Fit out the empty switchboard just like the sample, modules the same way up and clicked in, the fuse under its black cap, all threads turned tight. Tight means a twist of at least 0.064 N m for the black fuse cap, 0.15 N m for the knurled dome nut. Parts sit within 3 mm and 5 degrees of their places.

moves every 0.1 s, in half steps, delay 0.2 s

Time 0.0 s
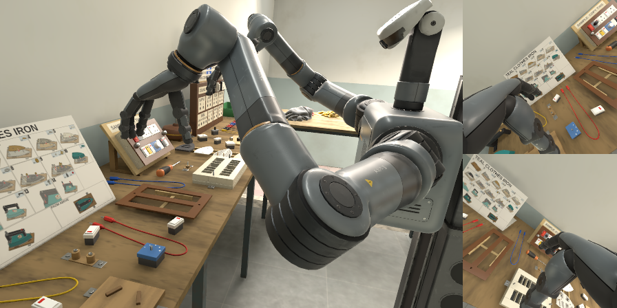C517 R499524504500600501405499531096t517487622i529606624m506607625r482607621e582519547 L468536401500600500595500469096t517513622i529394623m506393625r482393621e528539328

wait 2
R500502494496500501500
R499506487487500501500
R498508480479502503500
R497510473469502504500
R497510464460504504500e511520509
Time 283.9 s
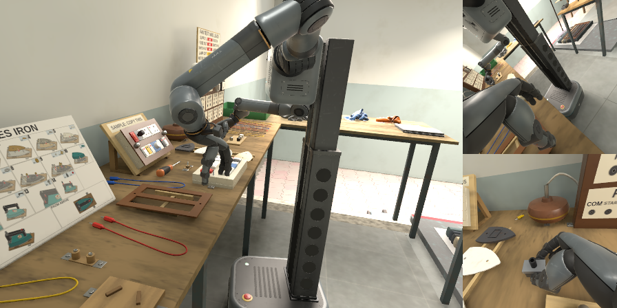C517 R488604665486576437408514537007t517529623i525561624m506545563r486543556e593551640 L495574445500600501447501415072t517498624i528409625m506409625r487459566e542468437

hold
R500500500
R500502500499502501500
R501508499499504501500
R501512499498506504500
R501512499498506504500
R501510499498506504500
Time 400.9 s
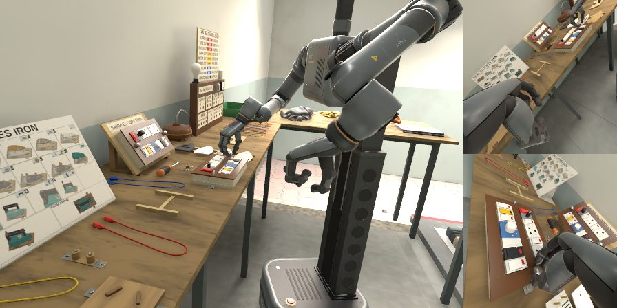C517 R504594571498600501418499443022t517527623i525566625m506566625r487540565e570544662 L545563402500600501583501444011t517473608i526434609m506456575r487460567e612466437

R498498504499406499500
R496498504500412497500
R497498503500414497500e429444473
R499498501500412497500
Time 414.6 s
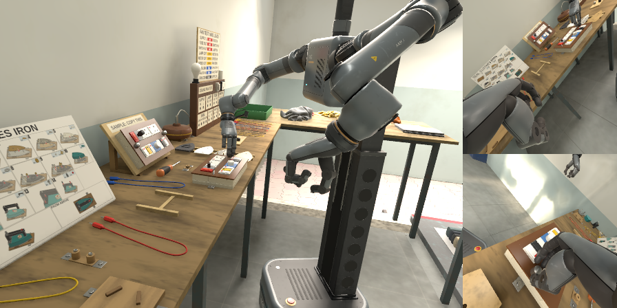C517 R504595572497600500517501401022t517528623i525566625m506566624r487540567e542514665 L545564402500600501583501444011t517473608i526434609m506456575r487460567e612466437

R499498499500388497500
R499498499501386499500e443500411
R500500500503396497500
R497504500504410499500
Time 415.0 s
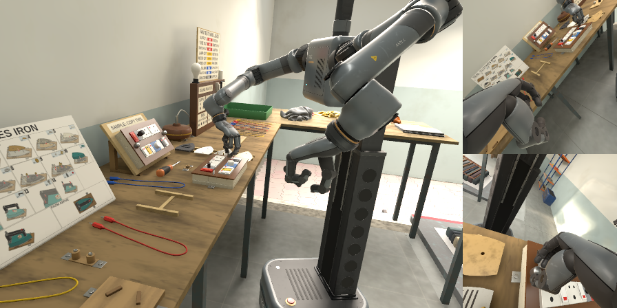C517 R504594572497600498582501443022t517527623i525566625m506566624r487540567e531516651 L545563402500600501583501444011t517473608i526434609m506456575r487460567e612466437

R500506500503436500500
R500502500501470499500
hold
hold
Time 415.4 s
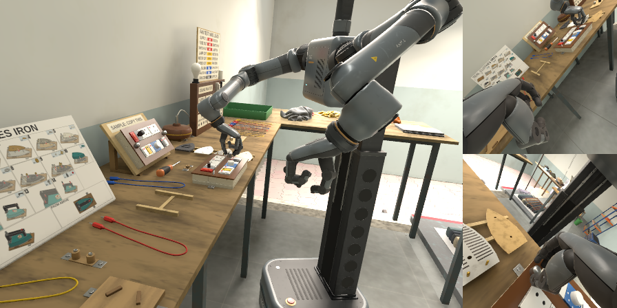C517 R504595572498600498600502506022t517527623i525566625m506566624r487540567e524516637 L545564401500600501583501444011t517473608i526434609m506456575r487460567e612466437

R499500501501500501500t499500500
hold
hold
R500500500500504500500t500504500i499495500m500496500
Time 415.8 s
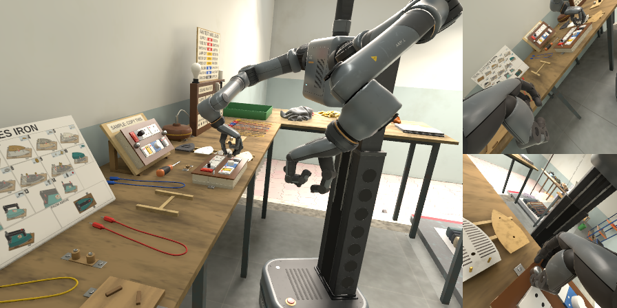C517 R504596572499600499600501509022t517527623i525566625m506566624r487540567e524516636 L545563402500600501583501444011t517473608i526434609m506456575r487460567e612466437

R500502500500506500500
R499502501499506501500i499494500m500496500
R501500501500506500500t500498500i499494500m500495500
R501500501500508500500i500496500
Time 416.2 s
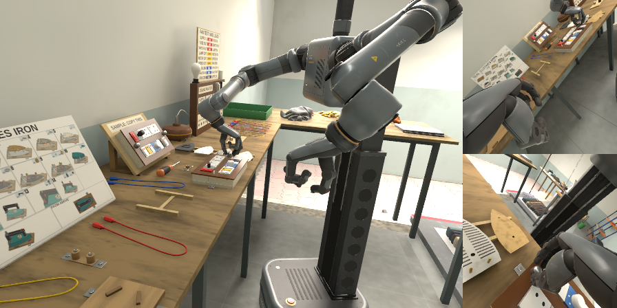C517 R504596572498600499600502507017t516529623i525562625m506564624r487540567e524517636 L545564402500600501583501444011t517473608i526434609m506456575r487460567e612466437

R500500500500508500500i500500499m500495500
R500500500500506500500t501501500i500497499m500499500
R500500500500512500500t502513497i499492497m500495497r500500499
R500500500500538500500t503524493i499486496m500490495r500500497
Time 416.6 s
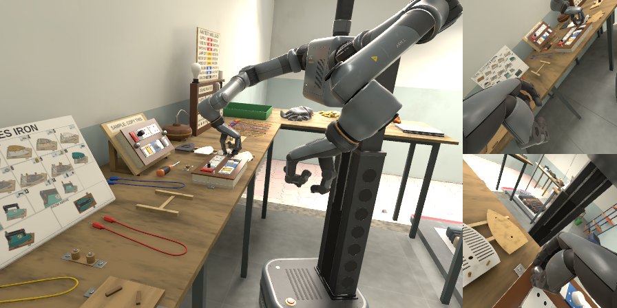C517 R504596572498600499600502501015t516527623i525559625m506560625r487540567e524517637 L545563402500600501583501444011t517473608i526434609m506456575r487460567e612466437

R500500500500566500500e521498546
R501500499499588501500i499487496r500500497
R501500499499604501500t502522492i499486494m500490495r500500497
R501498499497610500500t503524491i499485494m500489495r500500497e550490581
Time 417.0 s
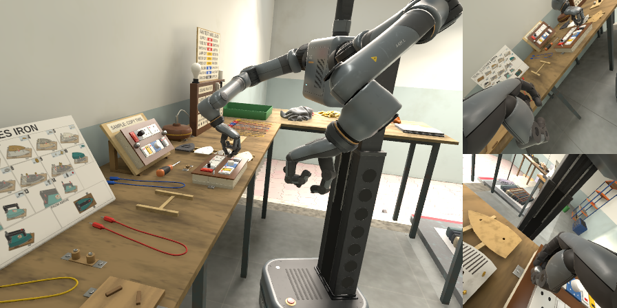C517 R504596572498600500596502473010t517531623i524557625m506558624r487541564e527517643 L545564402500600501583501444011t517473608i526434609m506456575r487460567e612466437

R500500500497610500500t503527489i499484493m500487494r500500497
R499500499499602501500t505529488i499483493m500486493r500500497
R499500499500596500500e556504552
R499500499499592501500r500501497e566530542
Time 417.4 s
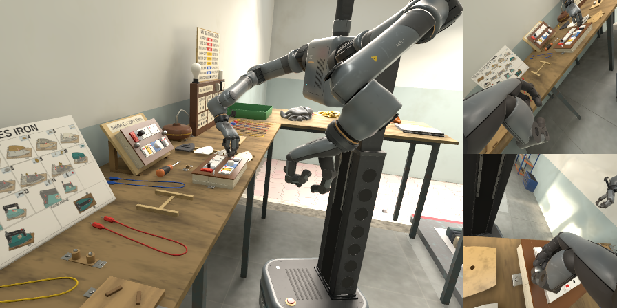C517 R504596572498600500546501411010t516531623i524557625m506559624r487541561e537515660 L545563402500600501583501444011t517473608i526434609m506456575r487460567e612466437

R499498499497588500500
R500498497497586500500e577570516
R500500497499590501500i499482492r500501499
R500500497501598501500
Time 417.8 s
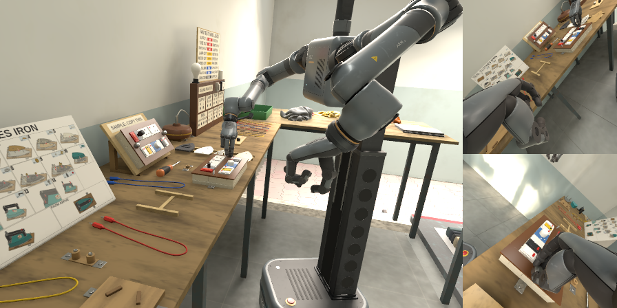C517 R504595571498600500478499403009t516532623i524557625m506559624r487541558e551520669 L545563402500600501583501444011t517473608i526434609m506456575r487460567e612466437

R500500497501606501500
R499500499499610501500
R497498500500612500500
R497498500503612500500
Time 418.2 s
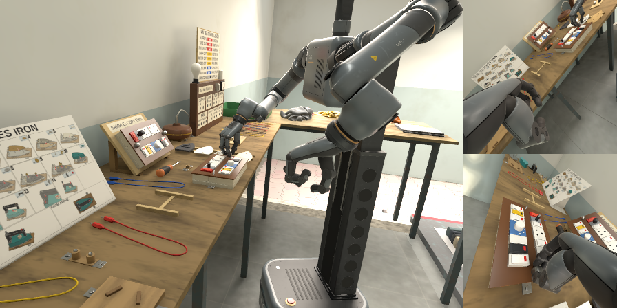C517 R504595571499600500418499443009t516532623i524557625m506559624r486542557e569542664 L545563402500600501583501444011t517473608i526434609m506456575r487460567e612466437

R499498501501614501500e519564379
R499498501501612501500
R500498503501602499500
R501498504501586499500t511529488i499485493e487516406
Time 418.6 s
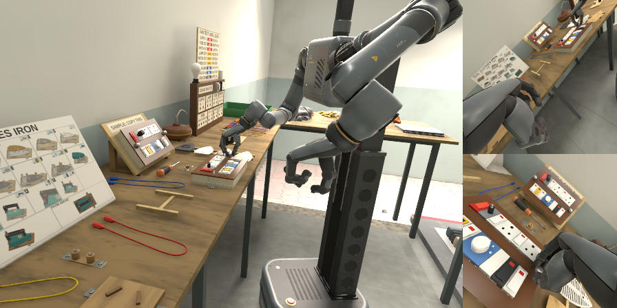C517 R503596571498600498403499524009t513532623i524556625m506559625r486542557e578559641 L545563401500600501583501444011t517473608i526434609m506456575r487460567e612466437

R504498504503554500500i499486494m500483492
hold
R510500507501504499500t506528489m500478489 L503496506
R510502507t501521492i499489496
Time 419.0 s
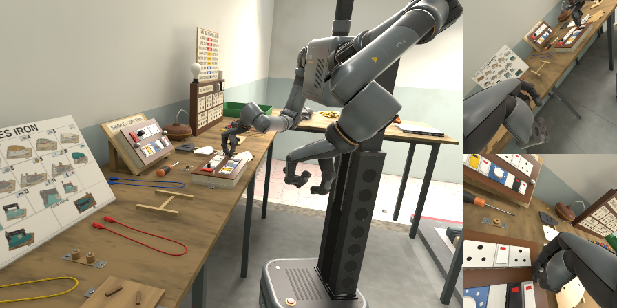C517 R502596571498600499435499576005t517534622i524550623m506561625r486542557e577564621 L545564401500600501583501444011t517473608i526434609m506456575r487460567e612466437

Rt500518493i499490496m500482491
Rt500508497i500496498m500493497
R510506502t500500499i500501499m500504501 L503498500
Rt500500499i500502499m500505501
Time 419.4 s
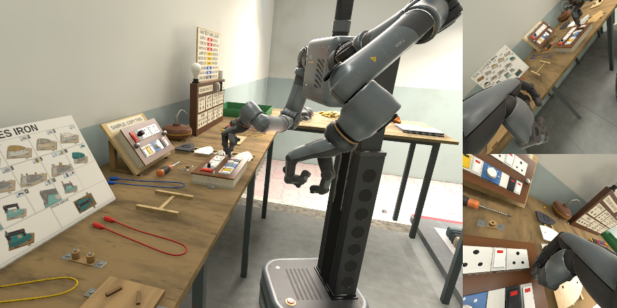C517 R502595572497600499437499578000t521537622i524549623m506557624r486542557e577564621 L544564402500600501583501444011t517473608i526434609m506456575r487460567e612466437

Rt499499499i500502500m500504501
Rt499498500i500502500m500504501
Rt499495500i500505500m500505500
R506506503t497486502i501513501m500509500r500499505
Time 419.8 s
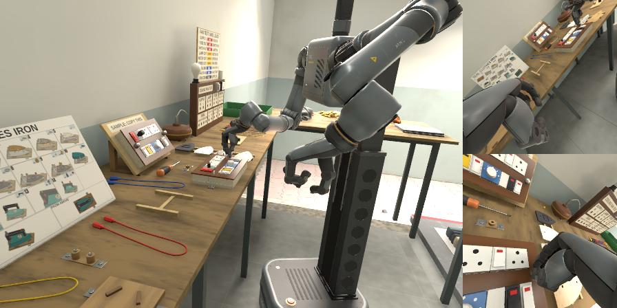C517 R502595572497600499437499578004t522536621i524551622m506562625r486542557e577564621 L545564401500600501583501444011t517473608i526434609m506456575r487460567e612466437

Rt495478502i502522502m500511499r500498506
Rt495480501i502523501r500498507 L501498501
Rt497492501i501515501r500499505
Rt499501501i500505501r500500504
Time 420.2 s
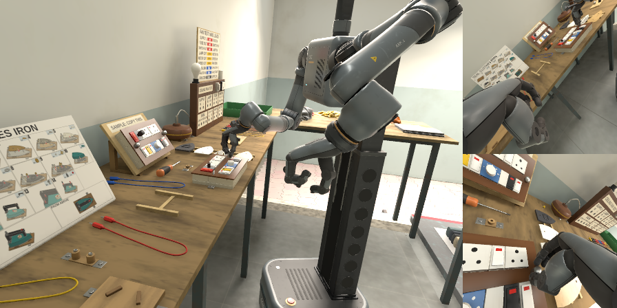C517 R503595572498600500437499578026t519524623i525563623m506570625r487541560e577564621 L545564402500600501583501444011t517473608i526434609m506456575r487460567e612466437

Ri500499501
R500500500t501505500
hold
R499498501t501504499
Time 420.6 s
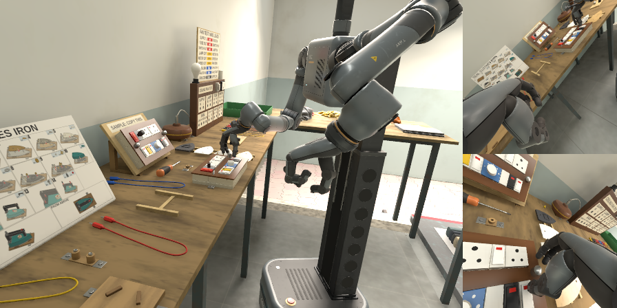C517 R503595572498600500437499577044t516515624i526577625m506575625r487540566e577564621 L545564402500600501583501444011t517473608i526434609m506456575r487460567e612466437

R500498500500498500500
R500494500500492500500t500501500
R501490501500482500500t500499500
R501480501500466500500e495492542
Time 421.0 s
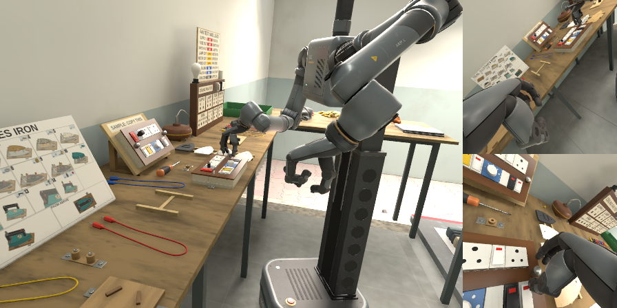C517 R503595572498600500436499577039t517520623i526575625m506575625r487540566e577564621 L545563402500600501583501444011t517473608i526434609m506456575r487460567e612466437

R501472501500450500500e492488559
R500468500500442500500t500499500e492484565
R500468500500442500500e493482563
R500474500500456500500
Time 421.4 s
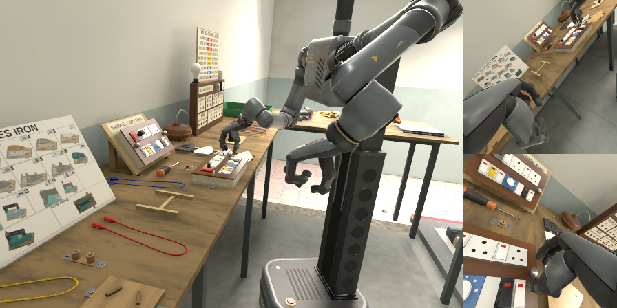C517 R503591572498600500419499559039t517519623i526575625m506575625r487540566e576562629 L545564402500600501583501444011t517473608i526434609m506456575r487460567e612466437

R500484500500474500500
R500492500499488499500
hold
R500500500500498500500
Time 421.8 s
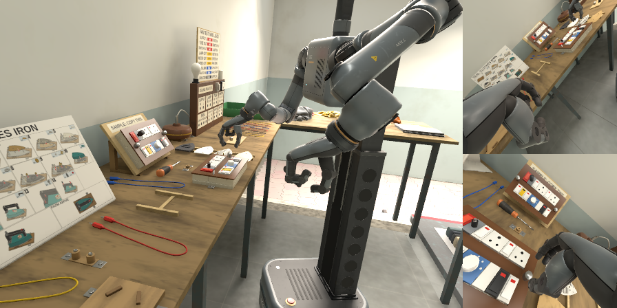C517 R503585572498600500404498529040t517519623i526575625m506575625r487540566e575559640 L545563402500600501583501444011t517473608i526434609m506456575r487460567e612466437

hold
hold
R500492500
R500480500
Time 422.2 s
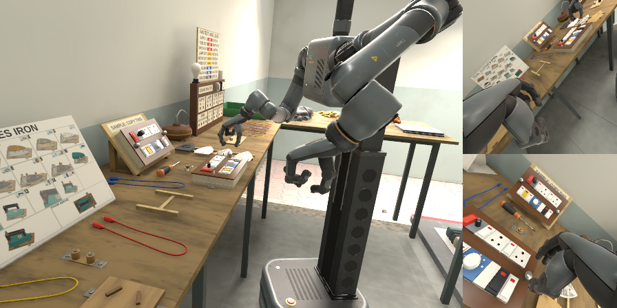C517 R503585572498600500403498526040t517519623i526575625m506575625r487540566e575559640 L545563402500600501583501444011t517473608i526434609m506456575r487460567e612466437

R500464500
R500452500
R500456500
R501466501
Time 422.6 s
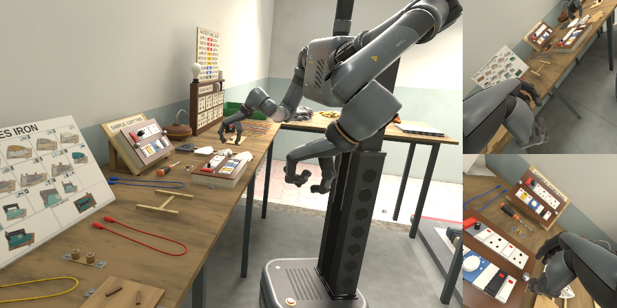C517 R503580572498600500404498526040t517519623i526575625m506575625r487540566e574559640 L545563402500600501583501444011t517473608i526434609m506456575r487460567e612466437

R501482501
R500494500
hold
hold
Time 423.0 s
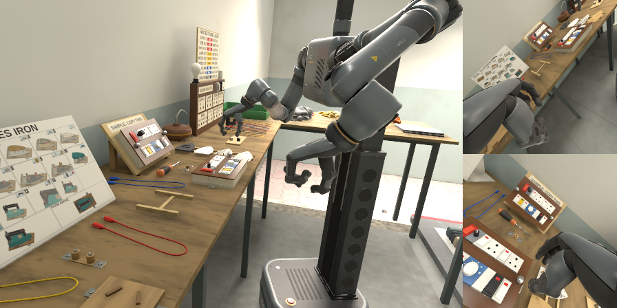C517 R504573572498600500404498526040t517519623i526575625m506575625r487540566e572559638 L545564402500600501583501444011t517473608i526434609m506456575r487460567e612466437

hold
B503500508
B509500523
R499500499 L501500499 B516501543
B521501557
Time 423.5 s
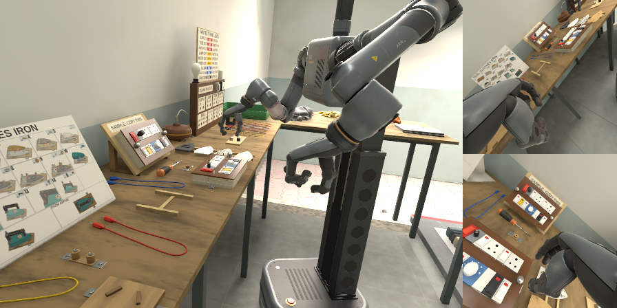C517 R503573571498600500403498526040t517519623i526575625m506575625r487540566e571559637 L545563401500600501583501444011t517473608i526434609m506456575r487460567e612466437

R497502494 B523501562
L500502497 B523501559
B519501551
B513501536
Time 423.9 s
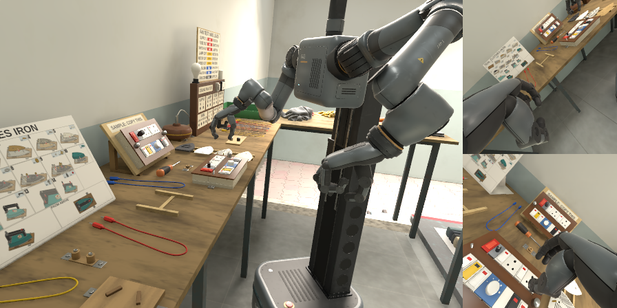C517 R494573553498600499401499511040t517519623i526575625m506575625r487540566e551559628 L562563391500600501591501458011t517473608i526434609m506456575r487460567e623466437

L501498504 B507500517
R503498506 L498498504
hold
L499498501
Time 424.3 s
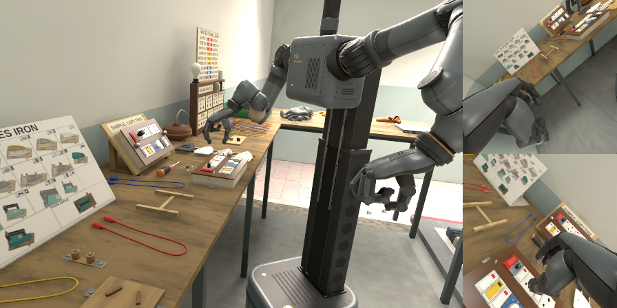C517 R490573537499600500400499499040t517519623i526575625m506575625r487540566e538559619 L577564385500600501595501469011t517473608i526434609m506456575r487460567e631466437

hold
hold
hold
hold
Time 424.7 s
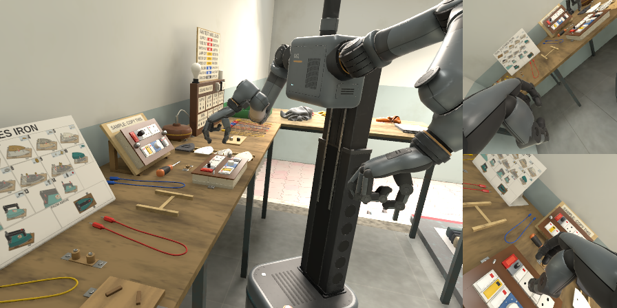C517 R490573538498600499400498500040t517519623i526575625m506575625r487540566e538559620 L575563385500600501595501468011t517473608i526434609m506456575r487460567e631466437

hold
R491500514500496500500t500496500i500503500m500504500
R479502533500488500500
R463504561500478500500m500503500
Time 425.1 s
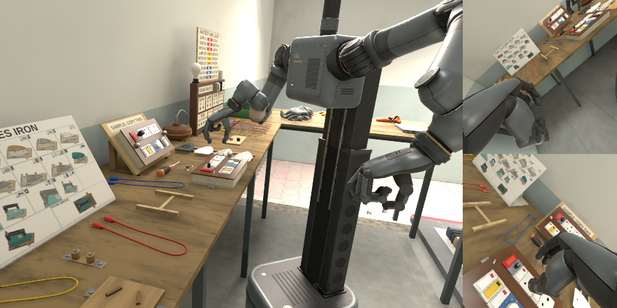C517 R490573538498600499400498500040t517519623i526575625m506575625r487540566e538559620 L575563385500600501595501468011t517473608i526434609m506456575r487460567e631466437

R451504586500470500500
R446504604499464499500
R449504612499462499500e532428620
R457504613499460501500e538416612
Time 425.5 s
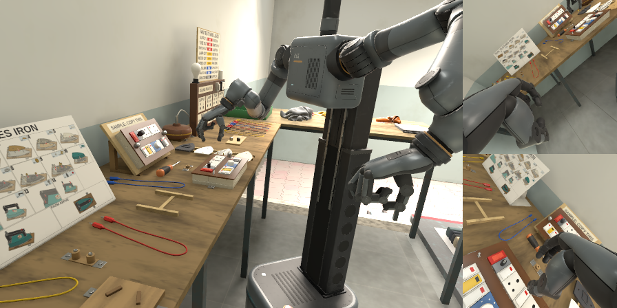C517 R483574551498600500401498484047t517515623i526578625m506579625r487540566e540554635 L575564385500600501595501468011t517473608i526434609m506456575r487460567e631466437

R463504610500460503500
R473504609500460500500
R481504610500460500500
R490504610500460500500
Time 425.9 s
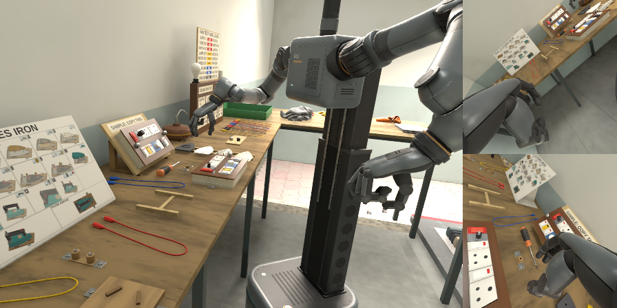C517 R472575575498600500411498455047t517515623i526578625m506579625r487540566e548537659 L575563385500600501595501468011t517473608i526434609m506456575r487460567e631466437

R498504608500460500500
R505504606500460500500e528410531
R514504604500460500500e530438518
R522504604499460499500e536468510
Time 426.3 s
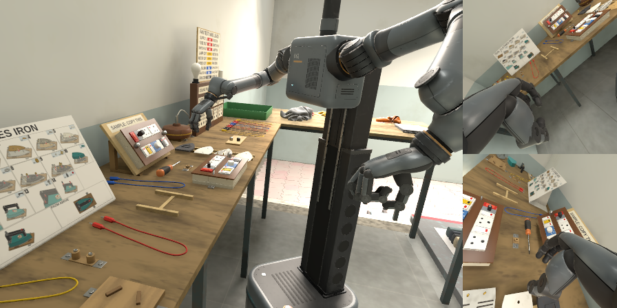C517 R470576599498600500430499429047t517515623i526578625m506579625r487540566e556513673 L575563385500600501595501468011t517473608i526434609m506456575r487460567e631466437

R531506605500460497500e541498503
R542506602500460497500e543514499
R551506603500458497500e541516497
R561506602500458497500e538508497
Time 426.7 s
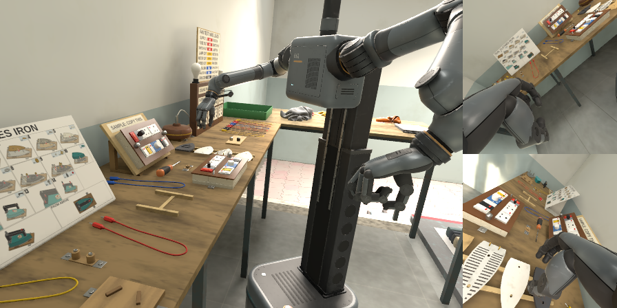C517 R474576623497600500454499411047t517515623i526578625m506579625r487540566e564505675 L575563385500600501595501468011t517473608i526434609m506456575r487460567e631466437

R569508602500458497500
R579508601500458497500
R586508597500458497500e540518490
R595514597502458496500e546528485
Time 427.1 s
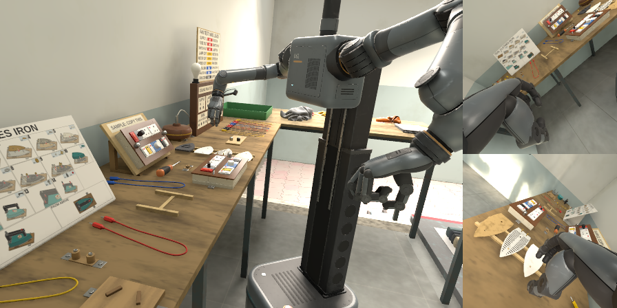C517 R486578646497600500483500401047t517515623i526578625m506579625r487540566e573508675 L575563385500600501595501468011t517473608i526434609m506456575r487460567e631466437

R599522593502460496500e542530483
R589536576502468496500
R571548557502476496500
R544556533502484496500
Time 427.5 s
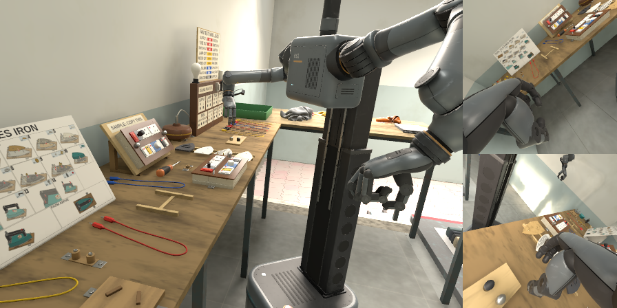C517 R506580668497600500514501401047t517515623i526578625m506579625r487540566e583512672 L575564385500600501595501468011t517473608i526434609m506456575r487460567e631466437

R521556514
R507542502500498497500
R503524500
R501512499
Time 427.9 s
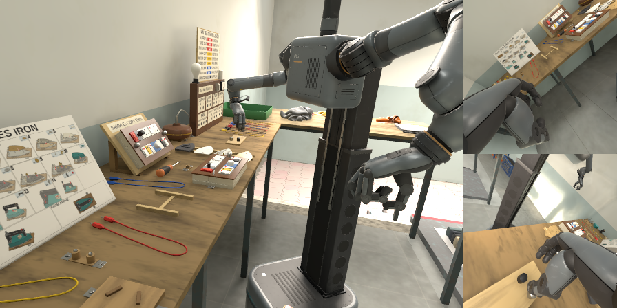C517 R516591676498600501526501403047t517515623i526578625m506579625r487540566e585515671 L575563385500600501595501468011t517473608i526434609m506456575r487460567e631466437

hold
hold
hold
R500506500t500504500i500497500m500497500
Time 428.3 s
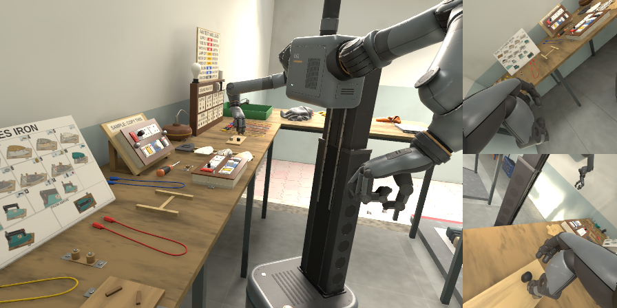C517 R516595676498600500526501404047t517515623i526578625m506579625r487540566e584517670 L575563385500600501595501468011t517473608i526434609m506456575r487460567e631466437

R501514501t500506500i500495500m500495500
R501526501m500495500
R500534503t500504500i500495500m500495500
R500536503501500501500t500504500i500495500m500495500
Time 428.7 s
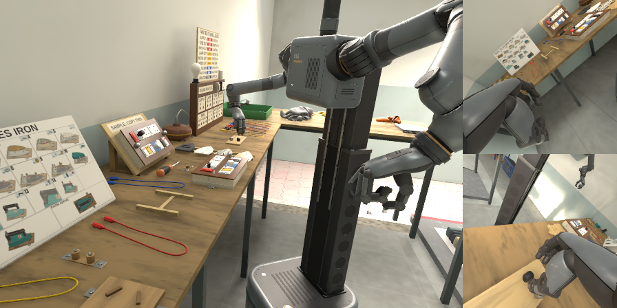C517 R516597676499600500526501404040t517519623i526575625m506575625r487540566e583517670 L575563385500600501595501468011t517473608i526434609m506456575r487460567e631466437

R501534501i500495500m500495500
R500524500t500503500i500495500m500495500
R500512500t500504500i500495500m500495500
R500504500i500495500m500495500
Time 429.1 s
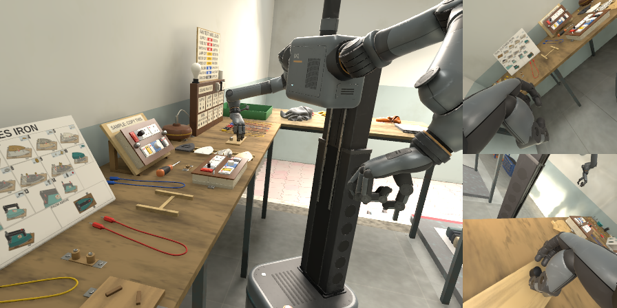C517 R516604677498600501526501404030t517523623i526569625m506570625r487540566e581521669 L575563385500600501595501468011t517473608i526434609m506456575r487460567e631466437

Rt500504500i499495500m500495500
Rt500504500i499495500m500495500
Rt500504500i499494500m500495500
Rt500504500i499494500m500495500
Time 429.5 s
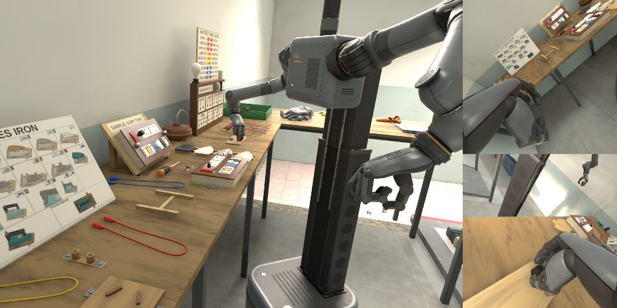C517 R516605677498600501526501404020t517527624i525563625m506564625r487540566e581522669 L575563385500600501595501468011t517473608i526434609m506456575r487460567e631466437

Rt500504500i499494500m500494500
Rt500501500i500498500m500499500
Rt500507498i500497498m500497498r500500499
Rt501514496i500495497m500495497r500500497
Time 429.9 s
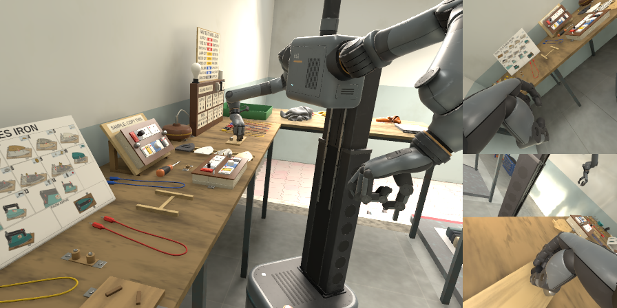C517 R516605677498600501526501404013t517528624i524558625m506559626r487540566e581522669 L575563385500600501595501468011t517473608i526434609m506456575r487460567e631466437

R500498500t502517495i499493497m500493496
R500482500r500500497
R500464500i499492498m500492497r500500497
R499440499e512466510
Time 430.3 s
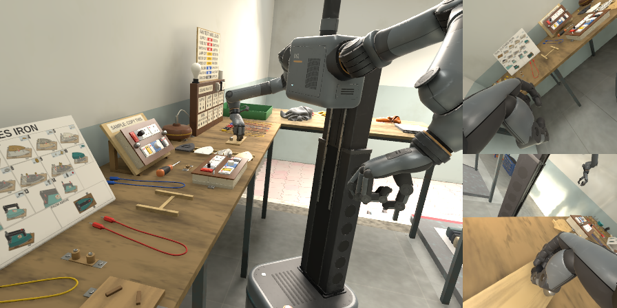C517 R516605677498600501526501403011t517531623i524558624m506559624r487540564e581521669 L575563385500600501595501468011t517473608i526434609m506456575r487460567e631466437

R495420494500496500500i499491497r500500497e512460513
R473416476501488499500
R448424455499478499500r500500497
R419444430499466499500
